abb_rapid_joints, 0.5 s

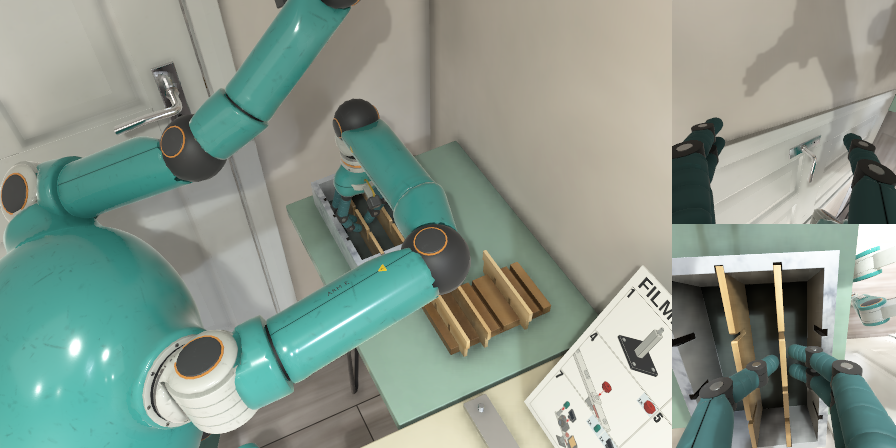R joints 124 50 -78 95 -79 89 92, 517 -50 61, -4 2 -100, -94 34 5, 10, tips 0 -14 145, 12 12 147, -12 12 146. L joints 164 -19 93 43 38 113 -128, 529 102 440, 13 81 -57, -20 -54 -82, 126, tips 0 75 145, 12 -74 147, -12 -74 147. Torso joints 306. Base. Camera -13 -714 1047, 38 53 -76, 73 -67 -11
T_ROB_R: MoveAbsJ [123.9,50.1,-77.8,94.9,-79.3,89.1,92.3], vmax, fine, tool0;
T_ROB_R: g_MoveTo 9.5;
T_ROB_R: Set_thumb [0.0,-14.2,145.0];
T_ROB_R: Set_index [11.5,12.3,146.7];
T_ROB_R: Set_middle [-11.5,12.5,146.1];
T_ROB_L: MoveAbsJ [163.8,-19.1,92.9,42.7,37.7,113.0,-128.1], vmax, fine, tool0;
T_ROB_L: g_MoveTo 126.1;
T_ROB_L: Set_thumb [0.0,75.1,145.4];
T_ROB_L: Set_index [11.5,-74.1,146.5];
T_ROB_L: Set_middle [-11.5,-74.1,146.5];
Set_torso [306.1];
Set_base [0.0,0.0,0.0];

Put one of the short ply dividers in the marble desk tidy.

T_ROB_R: MoveAbsJ [124.5,50.2,-77.4,94.7,-78.8,89.8,92.3], vmax, fine, tool0;
T_ROB_R: g_MoveTo 14.0;
T_ROB_R: Set_thumb [0.0,-15.8,146.0];
T_ROB_R: Set_index [11.5,14.7,146.7];
T_ROB_R: Set_middle [-11.5,14.3,146.1];
T_ROB_L: MoveAbsJ [163.8,-19.1,92.9,42.7,37.7,113.1,-128.1], vmax, fine, tool0;
Set_base [-0.1,0.1,0.0];
